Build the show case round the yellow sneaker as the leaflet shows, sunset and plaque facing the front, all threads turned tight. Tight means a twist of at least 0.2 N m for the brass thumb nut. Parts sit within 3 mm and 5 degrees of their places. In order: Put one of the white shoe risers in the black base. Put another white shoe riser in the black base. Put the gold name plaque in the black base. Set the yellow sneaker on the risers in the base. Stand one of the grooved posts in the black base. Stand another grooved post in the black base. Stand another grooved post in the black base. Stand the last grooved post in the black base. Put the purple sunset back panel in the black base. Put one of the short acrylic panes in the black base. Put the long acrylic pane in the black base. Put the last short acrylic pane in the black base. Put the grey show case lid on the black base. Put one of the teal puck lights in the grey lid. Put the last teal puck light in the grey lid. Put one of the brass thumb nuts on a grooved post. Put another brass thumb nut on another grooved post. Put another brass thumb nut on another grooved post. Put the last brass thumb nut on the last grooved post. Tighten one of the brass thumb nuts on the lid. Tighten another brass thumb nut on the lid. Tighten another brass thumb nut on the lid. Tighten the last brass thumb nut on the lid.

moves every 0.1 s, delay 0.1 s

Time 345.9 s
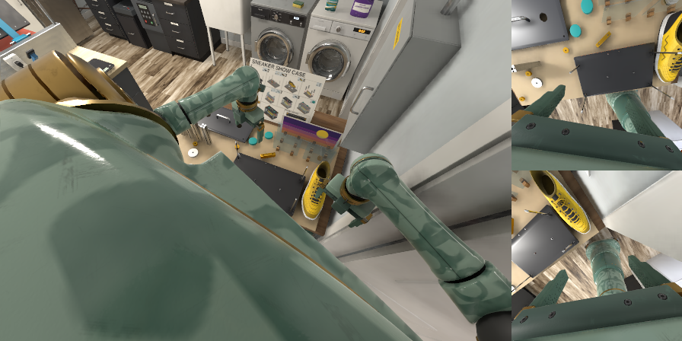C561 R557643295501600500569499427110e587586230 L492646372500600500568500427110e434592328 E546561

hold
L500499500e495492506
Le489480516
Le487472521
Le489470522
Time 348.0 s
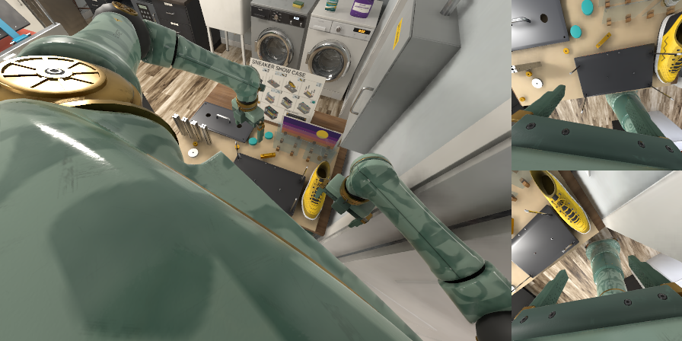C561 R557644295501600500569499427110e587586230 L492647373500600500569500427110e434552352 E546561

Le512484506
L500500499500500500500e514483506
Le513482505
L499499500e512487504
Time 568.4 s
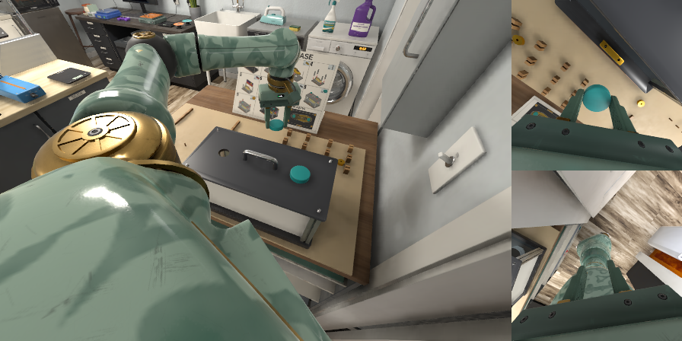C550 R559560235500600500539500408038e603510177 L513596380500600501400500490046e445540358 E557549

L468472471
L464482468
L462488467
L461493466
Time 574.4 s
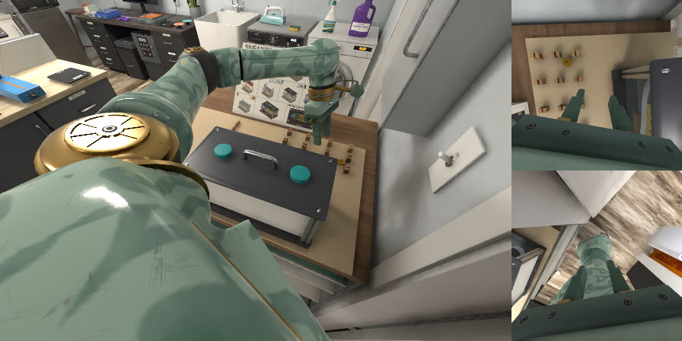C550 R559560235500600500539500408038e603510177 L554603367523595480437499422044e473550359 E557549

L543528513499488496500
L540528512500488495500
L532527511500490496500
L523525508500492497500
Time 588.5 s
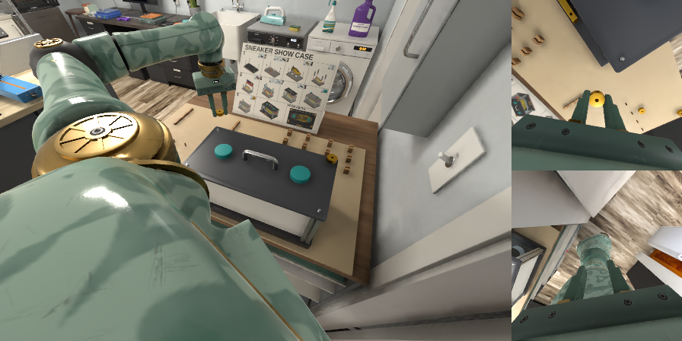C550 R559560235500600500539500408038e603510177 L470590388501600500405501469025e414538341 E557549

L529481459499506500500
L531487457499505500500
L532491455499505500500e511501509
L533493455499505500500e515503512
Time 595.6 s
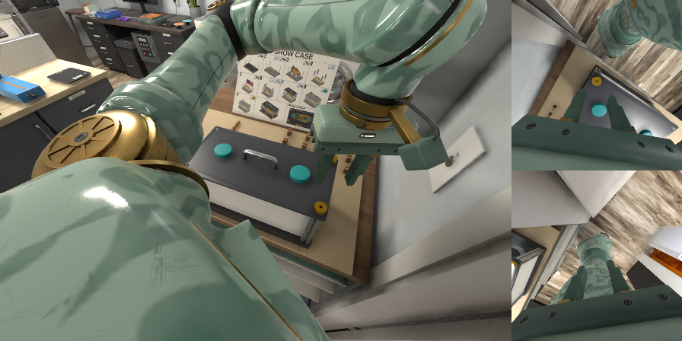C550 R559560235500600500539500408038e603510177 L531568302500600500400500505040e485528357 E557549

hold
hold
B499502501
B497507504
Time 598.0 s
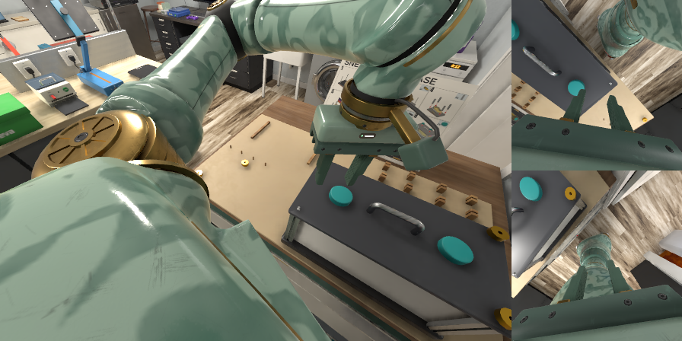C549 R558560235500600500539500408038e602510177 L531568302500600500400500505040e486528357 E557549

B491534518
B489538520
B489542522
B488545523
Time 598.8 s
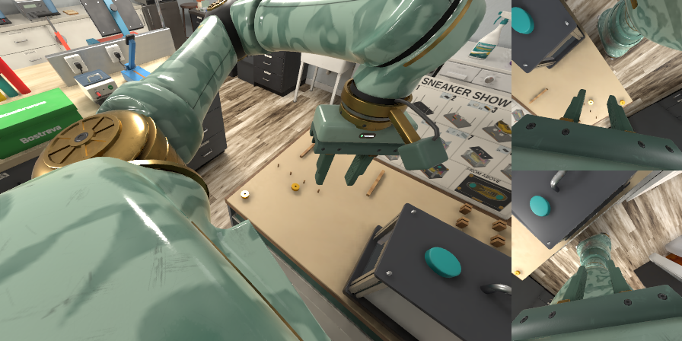C550 R559560235500600500539500408038e604510175 L531568302500600500400500505040e488528355 E557549

B491533517
B493527514
B495520510
B497512506
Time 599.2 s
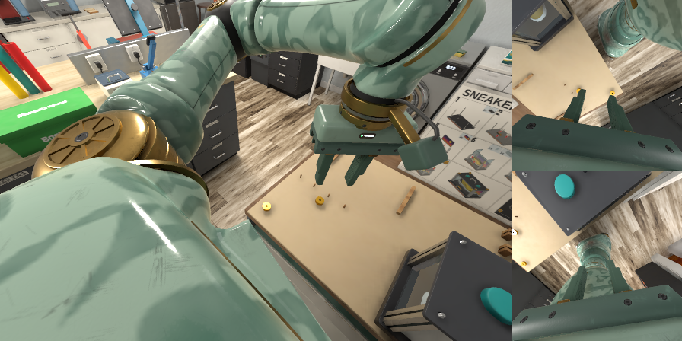C550 R559560235500600500539500408038e604510176 L531568302500600500400500505040e487528356 E557549

hold
hold
hold
hold
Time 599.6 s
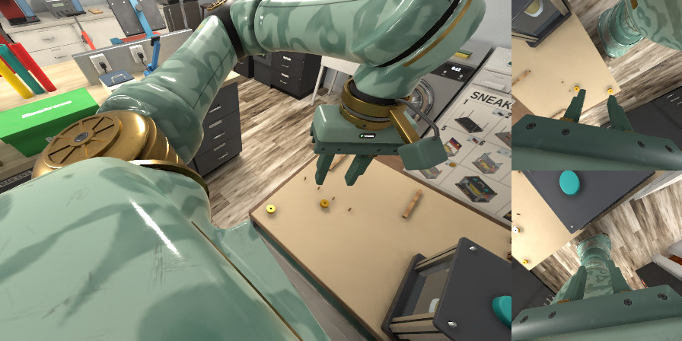C549 R559560235500600500539500408038e602510178 L531568302500600500400500505040e485528357 E557549

hold
E498500
E484499
E458497
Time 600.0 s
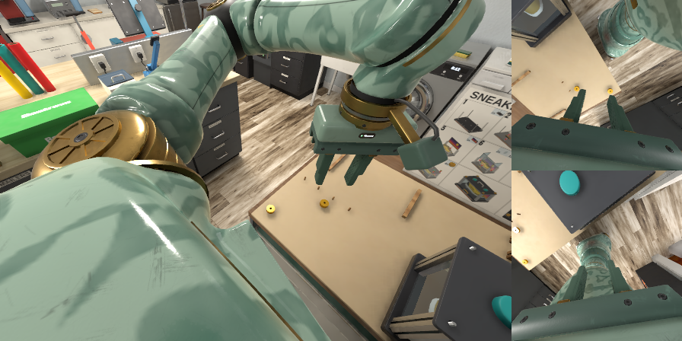C550 R559560235500600500539500408038e603510178 L531568302500600500400500504040e485528357 E557549

E425495
E394494
E369492
E353491
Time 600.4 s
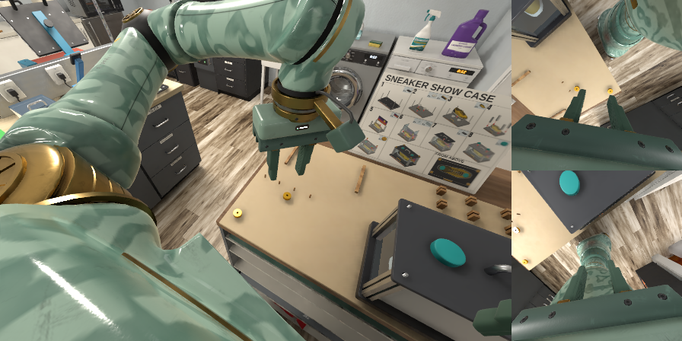C548 R552560259500600500572500431038e616511224 L500569309500600500407500464040e436528341 E534548

E346491
E350491
E364492
E388493
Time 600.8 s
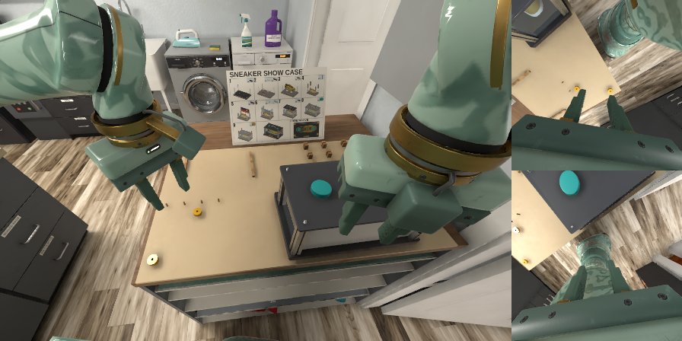C546 R528561283500600500598500482038e600511289 L457569297500600500441500419040e386529289 E500546

E419495
E453497
hold
hold
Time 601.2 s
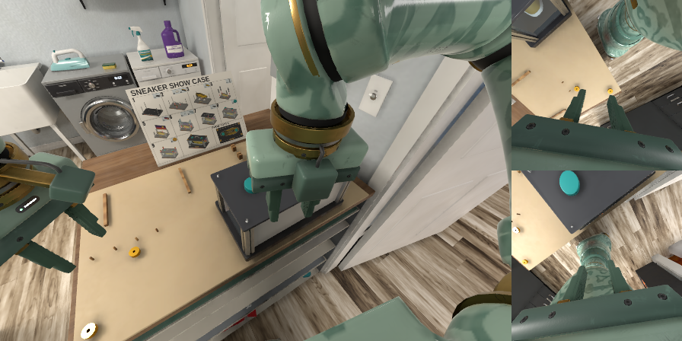C545 R508561291500600500599500517038e574512321 L436570279500600500473500404040e373529247 E480545

hold
hold
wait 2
R504500504500499500506 L498504498500502500504
R509502509500496500500 L494510496500505500500
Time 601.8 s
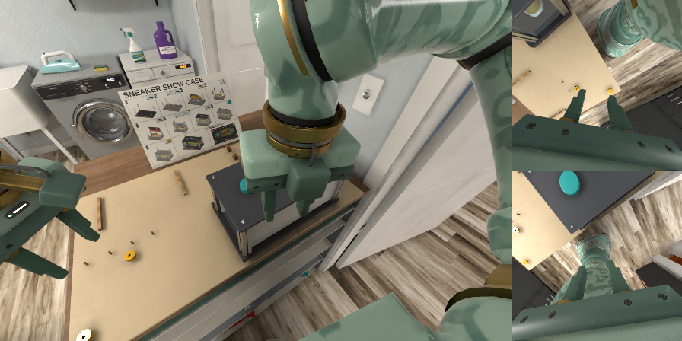C545 R508561291500600500598500518039e574512321 L436570278500600500473500404040e372530246 E480545

R516504517500493500500 L488520493500509500500
R523505526500491500500 L483529491500512500500
R529506532500488500500 L478537488500515500500
R534506537500486500500 L475541486500518501500
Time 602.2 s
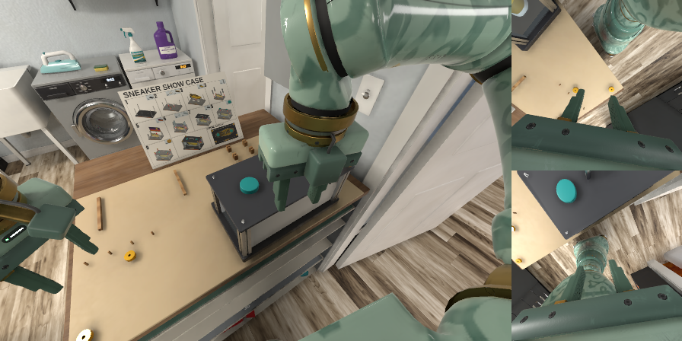C545 R514563298500600500596500527044e583518320 L431578276501600500462500408044e369538240 E480545

R536507539501486500500 L474543486500519501500
R536508539501485500500e534526484 L474544486500519500500
R535507540501485499500 L474544486501519500500
R535507540501486499500 L474543486501519501500
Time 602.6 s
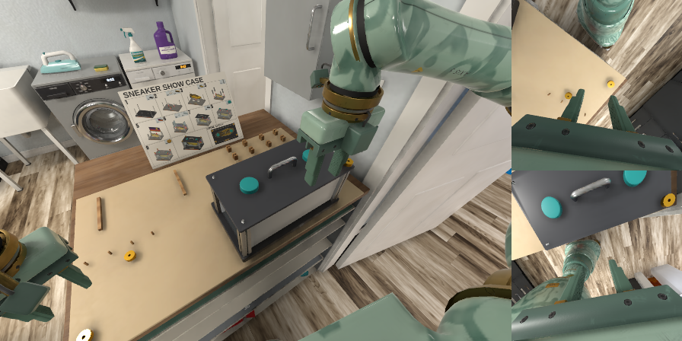C545 R531567317499600499587501549044e603531312 L418600269501600499435500424044e364555219 E480545

R535508540501486500500 L476542486500518501500
R536508540501485500500 L479540488500517501500
R536508540501485499500 L484534492501514500500
R535508540501485499500 L489528495501511500500
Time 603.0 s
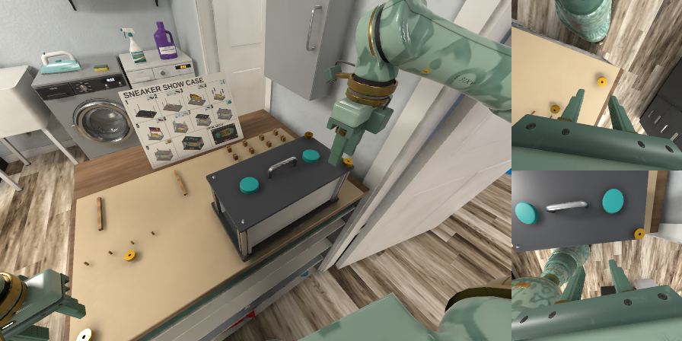C545 R545570332499600500576501565044e610536306 L409616265500600499419500441044e364558208 E480545

R533510538501486500500 L494521497500508501500
R529514534501488500500 L498514498500504500500
R521519524501490499500 L500507499500502500500
R511522513501493499500 L500502500
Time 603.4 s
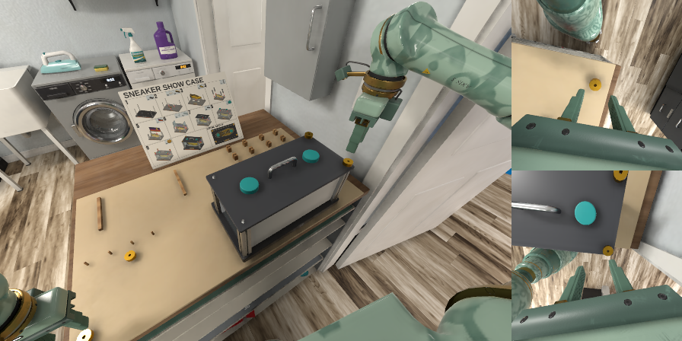C545 R559575348499600500561501579044e613541303 L406626263500600500413500451044e365560205 E480545

R504519505501496500500
R501514501 L500500500
R500508500
hold
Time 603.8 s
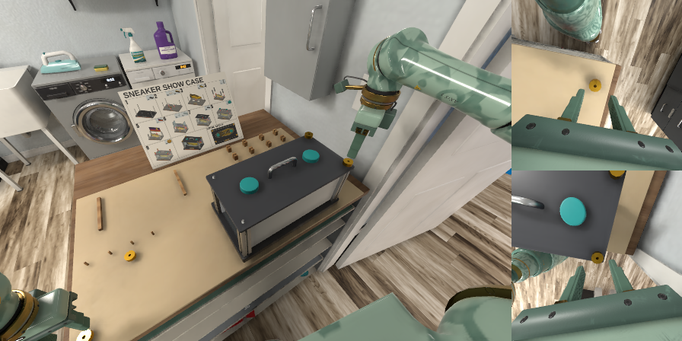C545 R562583352500600500556500583044e614544302 L406627263500600500412500452044e365560205 E480545

hold
R500500499
hold
hold
hold
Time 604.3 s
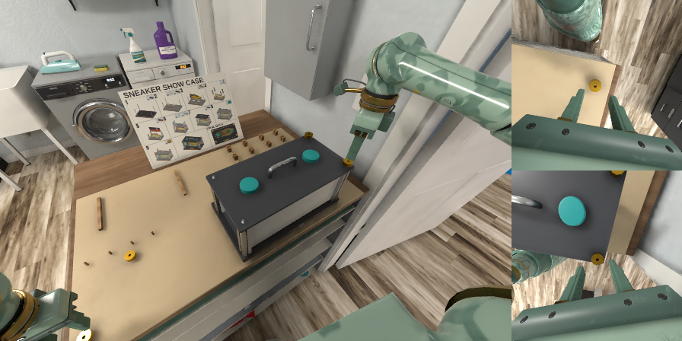C545 R562584351500600500556500583044e614544302 L406627263500600500412500452044e365560205 E480545

L502503499
L504508498
L505515497
L504519498
L502518499
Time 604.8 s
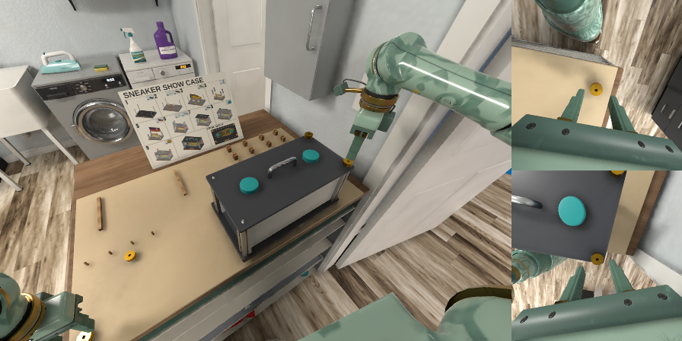C545 R562584351500600500556500583044e614544302 L408631262500600500412500452044e366563206 E480545

L501515499
L500510499
L500506499500500500460
L500501500501500500460
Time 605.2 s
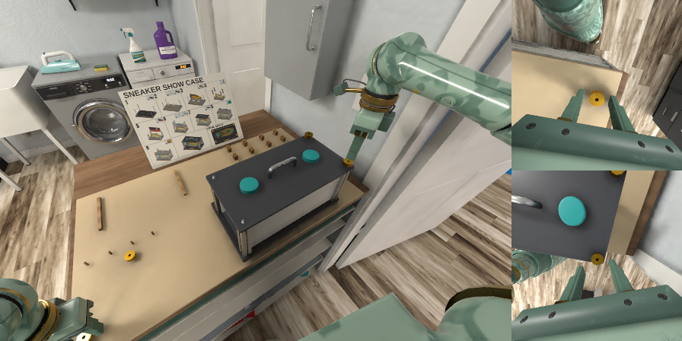C545 R562584351500600500556500583044e614544302 L408637262500600500412500452044e366565206 E480545

L500498500501500500467
L500498500500500500500
hold
hold
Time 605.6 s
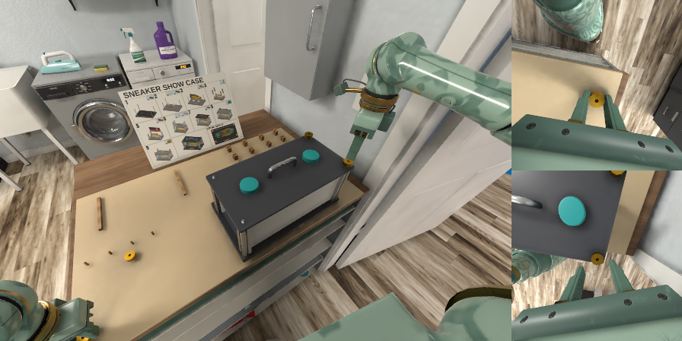C545 R562584351500600500556500583044e614544302 L408637262500600500412500452026e366565206 E480545

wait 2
L500498500
L500496500
L500493500
L501489500
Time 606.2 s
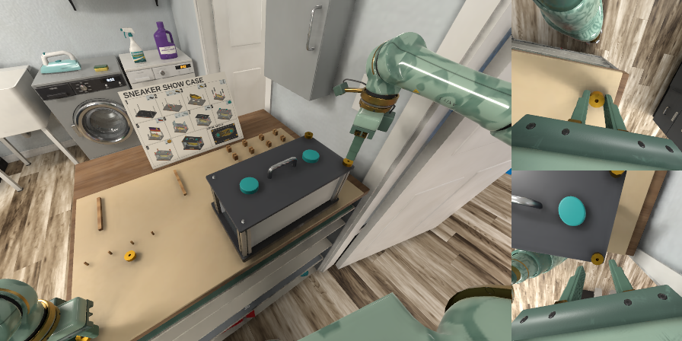C545 R562584351500600500556500583044e614544302 L408636262500600500412500452026e366565206 E480545

L506479503
L513468506
L524464512
L534466518
